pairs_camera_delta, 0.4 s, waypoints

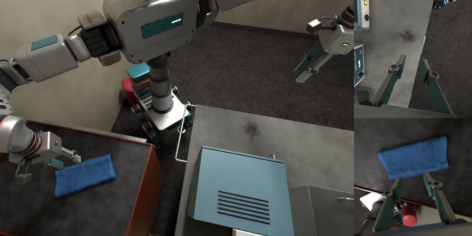R -402 160 587, -2 48 87, -94 28 -18, 50. L 445 -160 570, -2 49 87, 21 -85 48, 36. Camera 1723, 2 -49 -87

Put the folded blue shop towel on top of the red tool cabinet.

done
